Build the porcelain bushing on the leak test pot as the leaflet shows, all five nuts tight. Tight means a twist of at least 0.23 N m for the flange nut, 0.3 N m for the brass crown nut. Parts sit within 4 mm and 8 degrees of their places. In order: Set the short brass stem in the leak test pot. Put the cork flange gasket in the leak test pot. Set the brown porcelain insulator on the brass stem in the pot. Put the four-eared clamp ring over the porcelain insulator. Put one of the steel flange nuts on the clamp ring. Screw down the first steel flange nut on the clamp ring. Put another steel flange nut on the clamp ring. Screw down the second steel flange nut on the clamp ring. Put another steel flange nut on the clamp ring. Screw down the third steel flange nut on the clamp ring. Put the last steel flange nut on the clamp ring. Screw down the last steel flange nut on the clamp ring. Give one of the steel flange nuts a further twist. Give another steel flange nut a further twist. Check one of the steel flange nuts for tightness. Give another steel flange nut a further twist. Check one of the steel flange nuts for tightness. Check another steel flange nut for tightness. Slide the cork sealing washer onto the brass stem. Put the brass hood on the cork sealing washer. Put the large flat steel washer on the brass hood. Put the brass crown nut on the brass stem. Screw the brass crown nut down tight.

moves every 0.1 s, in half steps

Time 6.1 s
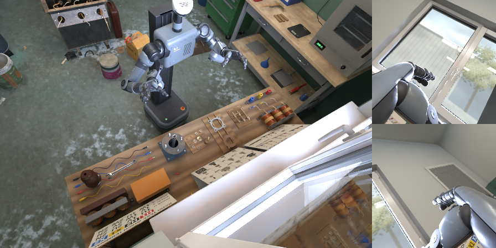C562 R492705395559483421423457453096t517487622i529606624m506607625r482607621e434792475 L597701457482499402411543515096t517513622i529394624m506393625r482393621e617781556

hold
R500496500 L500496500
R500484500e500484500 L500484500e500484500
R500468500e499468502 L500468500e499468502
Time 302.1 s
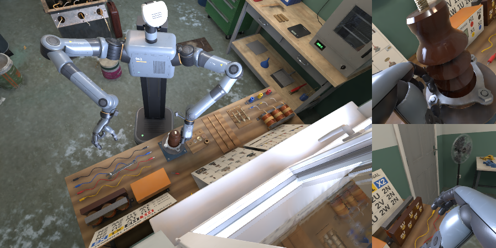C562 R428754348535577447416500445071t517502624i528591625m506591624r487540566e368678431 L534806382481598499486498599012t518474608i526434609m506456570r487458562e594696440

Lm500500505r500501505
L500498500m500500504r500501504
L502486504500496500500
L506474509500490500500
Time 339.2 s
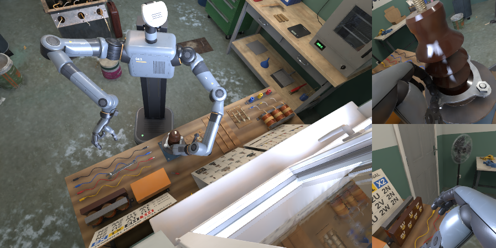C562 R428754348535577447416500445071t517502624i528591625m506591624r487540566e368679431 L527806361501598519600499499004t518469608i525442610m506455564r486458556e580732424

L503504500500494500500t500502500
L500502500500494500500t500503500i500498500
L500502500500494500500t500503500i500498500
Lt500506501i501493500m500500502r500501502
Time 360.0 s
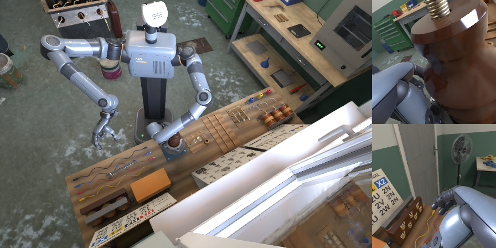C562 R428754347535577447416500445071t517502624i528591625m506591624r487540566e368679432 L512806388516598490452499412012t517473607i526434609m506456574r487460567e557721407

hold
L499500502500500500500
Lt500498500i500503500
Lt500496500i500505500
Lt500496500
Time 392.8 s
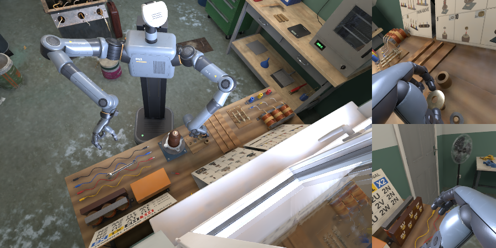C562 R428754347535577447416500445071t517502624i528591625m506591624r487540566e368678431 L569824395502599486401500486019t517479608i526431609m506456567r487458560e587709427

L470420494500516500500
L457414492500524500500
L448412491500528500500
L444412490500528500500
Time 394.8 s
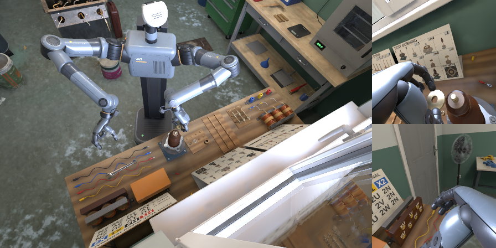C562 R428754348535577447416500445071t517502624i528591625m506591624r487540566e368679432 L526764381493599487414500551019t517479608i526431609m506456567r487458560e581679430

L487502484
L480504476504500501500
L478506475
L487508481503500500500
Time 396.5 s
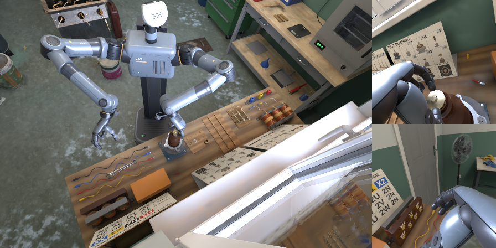C562 R428754348535577447416500445071t517502624i528591625m506591624r487540566e368678431 L521769375493599490414499551019t517479608i526431609m506456567r487458560e575681423

L500504500
L500508500
L500510500
L500510500t501499499i500503499
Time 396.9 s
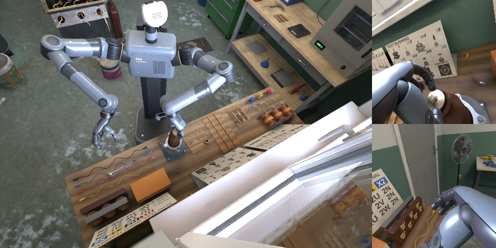C562 R428754347535577447416500445071t517502624i528591625m506591624r487540566e368678431 L521771375493599491414499551019t517479608i526431609m506456567r487458560e575682422

Li500501500
Lt500501500i500499500
L500502500503500500500t500502500i500499500
Lt499503500i500498500
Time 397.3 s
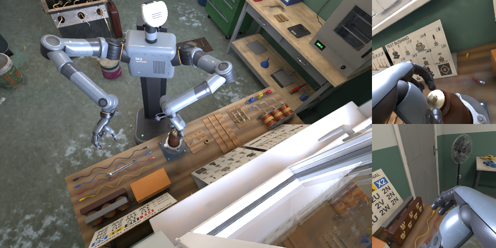C562 R428754348535577447416500445071t517502624i528591625m506591624r487540566e368678431 L521771375493599491414498551020t517480608i526430609m506456567r487458560e575682422

L500502500500500500500t499503500i500497500
Lt500505500i501493500m500500501r500500501
Lt500503500m500500504r500501504
Lm500500506r500501505
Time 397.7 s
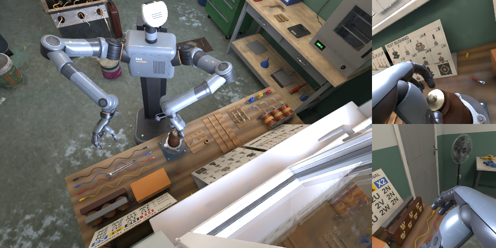C562 R428754348535577447416500445071t517502624i528591625m506591624r487540566e368678431 L521772375493599491414499551028t517484608i527423609m506457570r487459562e575682422

Li500499500m500500505r500501505
Lm500500503
Lm500500502r500500502
hold
hold
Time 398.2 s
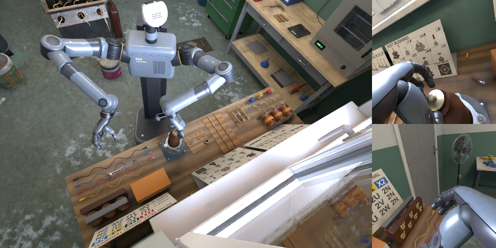C562 R428754347535577447416500445071t517502624i528591625m506591624r487540566e368678431 L521772375493599491414499551028t517484608i527423609m506457575r487460566e575682422

L502484504t501500500
L506470509t501497500i500503500
L518476530t501499500i500501500
L532494552500498500500t500497500i500503500m500500498r500500498
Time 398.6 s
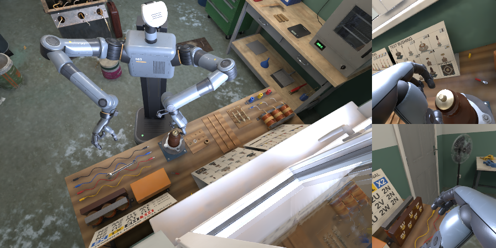C562 R428755347535577447416500445071t517502624i528591625m506591624r487540566e368678431 L524767380493599491414499551026t518483608i527424609m506457575r487460566e578680425

L544528552t500496500i500504500m500499500r500500501
L552562544498496499500t500496500i500505500r500500501
L554580530t500496500m500500501
L552586519499498502500t500500499e520530509
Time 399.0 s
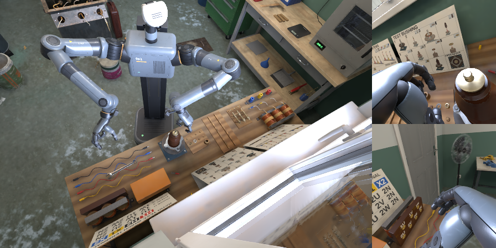C562 R428754348535577447416500445071t517502624i528591625m506591624r487540566e368678431 L535781388493599490413499549019t518478608i526429609m506456575r487460567e585685431

L552588512499496502500t500499499i500502499m500500497r500500497e515530503
L554586510t500499500i500501500m500500501r500501500
L554586510498498499500t500499500i500502499m500501500r500500499
L552586509497498500500i500500501m500500502r500500501
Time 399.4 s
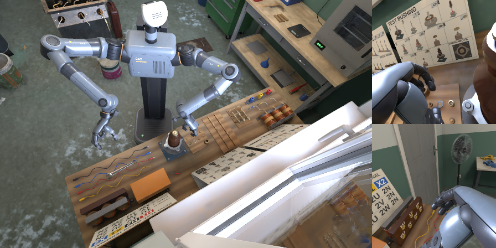C562 R428754348535577447416500445071t517502624i528591625m506591624r487540566e368678431 L547800390493599489412499548017t518478607i526431608m506457574r487460566e588692431

L552588509497496500500
L553586508r500500501
L548580504
L540572501498498499500t500500501
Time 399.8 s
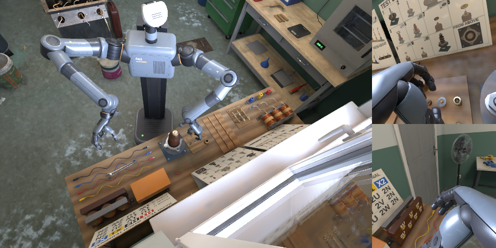C562 R428754348535577447416500445071t517502624i528591625m506591624r487540566e368678431 L558819391493599488411500546018t518478607i526430609m506456575r487460567e589702430

L527556497e491528484
L516538494
L506518495
L501506498
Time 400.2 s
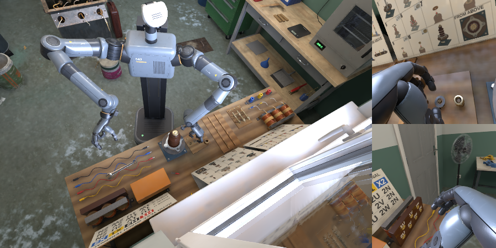C562 R428755347535577447416500445071t517502624i528591625m506591624r487540566e368679432 L561826390494599487411500545018t518478608i526430609m506456575r487460567e587707428

hold
hold
L504508498
L506516495499500502500
L505520496
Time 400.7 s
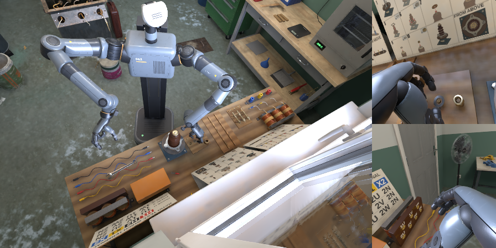C562 R428754348535577447416500445071t517502624i528591625m506591624r487540566e368679432 L561828390493599487411500546018t518478608i526430609m506456575r487460567e587708427

L504520498
L503518500
L501514498
L500508500
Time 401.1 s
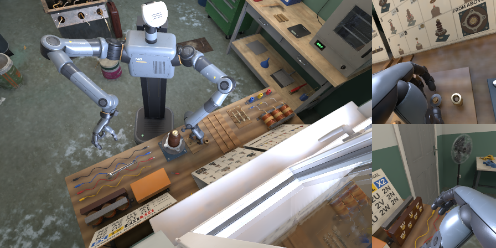C562 R428754348535577447416500445071t517502624i528591625m506591624r487540566e368679432 L562832389493599487411500545018t518478608i526430609m506456575r487460567e586711426

hold
L500500500
Lt500497500i500503500
Lt500495500i500505500
Li500505500
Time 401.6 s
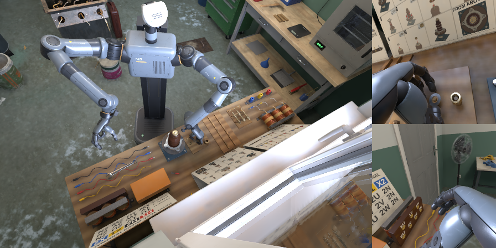C562 R428754348535577447416500445071t517502624i528591625m506591624r487540566e368679432 L562832389493599487411500545013t518475608i526434609m506456575r487460567e586711426

Li500505500
Lt500498500i500505500
Li500506500
Lt500502499i500501499
Lt500499498i500502498m500500498r500500498
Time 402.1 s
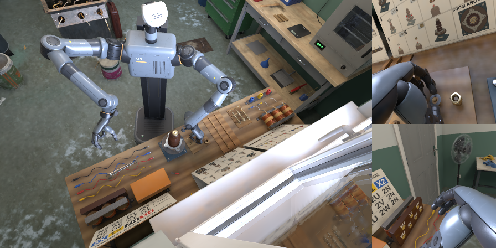C562 R428754348535577447416500445071t517502624i528591625m506591624r487540566e368679432 L562832389493599487411500545010t517474608i525438609m506456575r487460567e586711426

Lm500500497r500500497
Lt500496499i500503499
Lm500500497r500500497
Lm500500497r500500497
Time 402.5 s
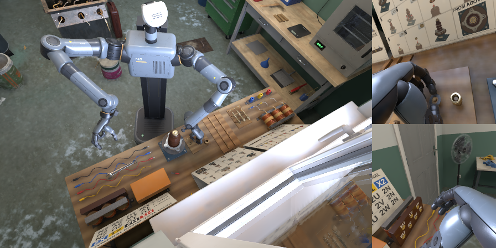C562 R428754348535577447416500445071t517502624i528591625m506591624r487540566e368679432 L562832389493599487411500545008t517472607i525439608m506456571r487460563e586711426

Lm500500497
Lm500500497r500499498
L500494500
L500484500
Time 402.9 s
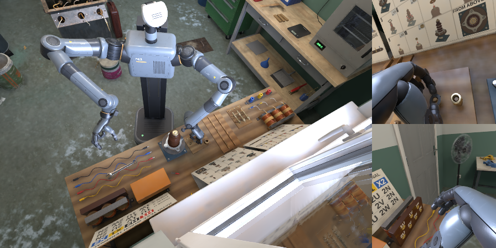C562 R428755348535577447416500445071t517502624i528591625m506591624r487540566e368679432 L562831389493599487411500545007t517471607i525439609m506456568r487459560e586711426

L500472500t501498500i500504499m500500499r500499499
L497458500
L488438499
L478420500
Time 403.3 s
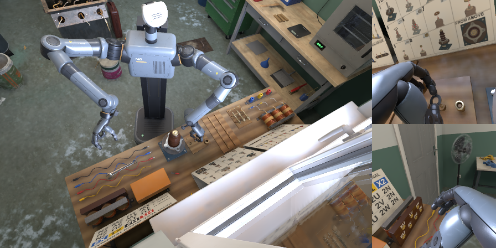C562 R428754347535577447416500445071t517502624i528591625m506591624r487540566e368679432 L560820389493599487411500545007t518471608i525440609m506456567r487458560e589704430

L467410499
L458408498e501448516
L452408498
L452408499
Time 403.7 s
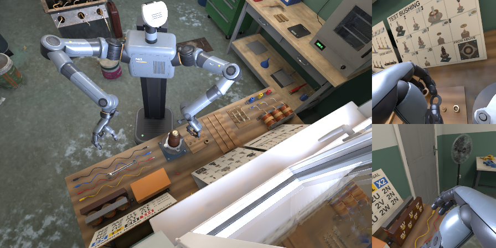C562 R428754347535577447416500445071t517502624i528591625m506591624r487540566e368679432 L551800389493599487411500545007t518471608i525440609m506456567r487458560e590693434

L453406497503502500500
L453408497
L453408497
L453408497500500500500
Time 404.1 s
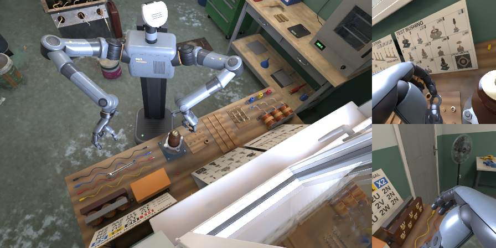C562 R428754348535577447416500445071t517502624i528591625m506591624r487540566e368679432 L541779388493599487411500546007t518471608i525440609m506456567r487458560e589685437

L453408497e487460505
L453414494
L450440480
L452470464
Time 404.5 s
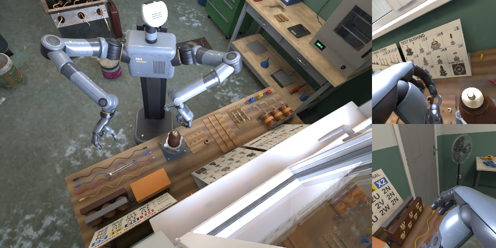C562 R428754348535577447416500445071t517502624i528591625m506591624r487540566e368679432 L530764386493599487411500546007t518471608i525440609m506456567r487458560e585678436

L460492460
L471502468
L485504483
Lt500498499i500502499
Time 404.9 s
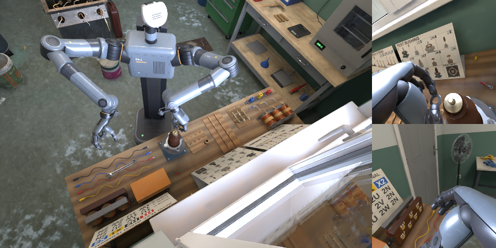C562 R428755347535577447416500445071t517502624i528591625m506591624r487540566e368679432 L525764380493599488411500546007t518471608i525440609m506456567r487458560e579678429

Lt500499499r500501501
Lm500500501
L500500497
L491504489503502500500
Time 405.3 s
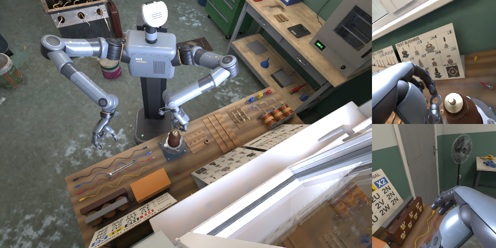C562 R428754348535577447416500445071t517502624i528591625m506591624r487540566e368679432 L525764380493599488411500546007t517471608i525440609m506456568r487459560e579678429

L482508480
L483512479503500500500
L487514484503500500500
L493508493503500500500
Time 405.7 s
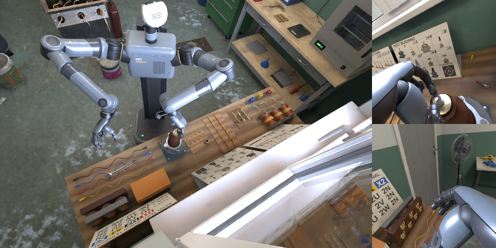C562 R428755347535577447416500445071t517502624i528591625m506591624r487540566e368679432 L522766376494599490412499547007t517471608i525440609m506456568r487459560e575679424

L498502499
hold
hold
L500500500499500502500
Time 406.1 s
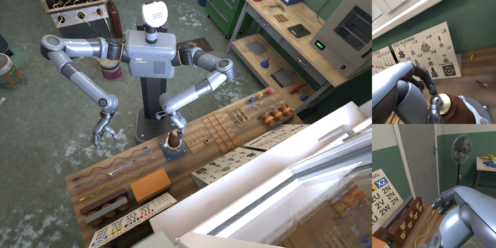C562 R428754348535577447416500445071t517502624i528591625m506591624r487540566e368679432 L522766376493599491412499547007t517471608i525440609m506456568r487459560e575680424

L498502499494500501500
L497504500490500500500
L499508502490500500500
L500510500
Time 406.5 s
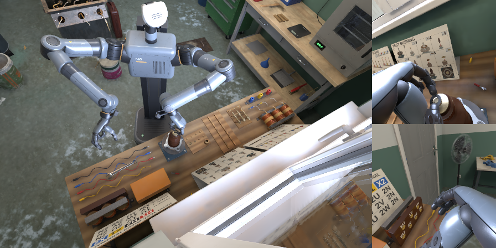C562 R428754348535577447416500445071t517502624i528591625m506591624r487540566e368679432 L521767375493599485412501547007t517471608i525440609m506456568r487459560e575680423

L500510500
L500510500
hold
hold
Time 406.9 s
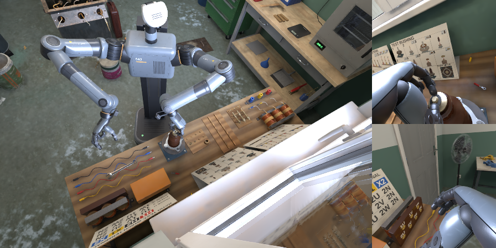C562 R428755347535577447416500445071t517502624i528591625m506591624r487540566e368679432 L521769375493599485411501547007t517471608i525440609m506456568r487459560e575681423

hold
L500504500
L500512500i500501499
Li500501500
Lt500501501i500499500
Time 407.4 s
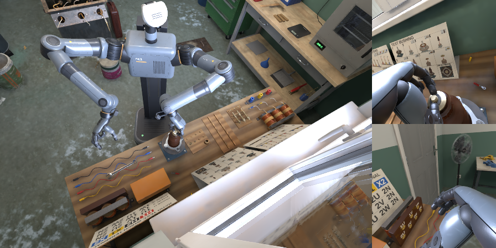C562 R428754348535577447416500445071t517502624i528591625m506591624r487540566e368679432 L521770375493599484411501547007t517471607i525440609m506456568r487459560e574681422

Lt500502501
Lt500503501i500498500
Lt500504501i500497500
Lt500508501i501492500m500500501r500500501
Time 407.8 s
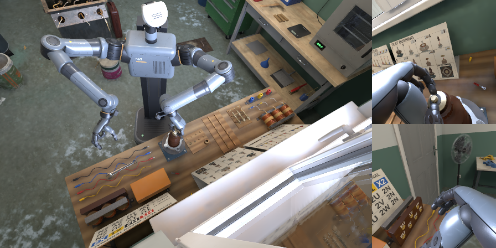C562 R428754348535577447416500445071t517502624i528591625m506591624r487540566e368679432 L521770375493599484411501546008t518472607i525438609m506456568r487459560e574681422

Lt500510502i501489500m500500504r500501503
Lt500510502i501490500m500500505r500501504
Li500497500m500500505r500500504
Lt500501500i500501500r500500503
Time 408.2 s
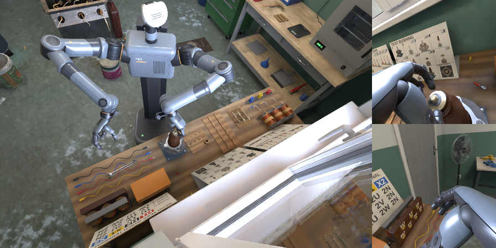C562 R428755348535577447416500445071t517502624i528591625m506591624r487540566e368679432 L521771375493599485411501547024t518483608i526428609m506456573r487460564e574681422

Lt500496499r500500502
Lt500495499
hold
hold
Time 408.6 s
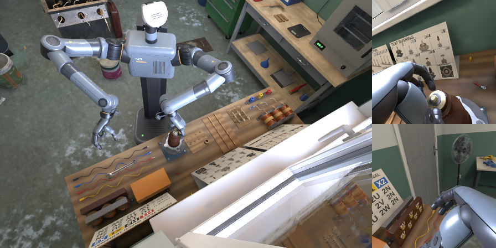C562 R428754348535577447416500445071t517502624i528591625m506591624r487540566e368679432 L521771375493599485411501547020t518479608i526430609m506456574r487460566e574681422

Lt500498500
hold
L502498501
L503484502498500499500
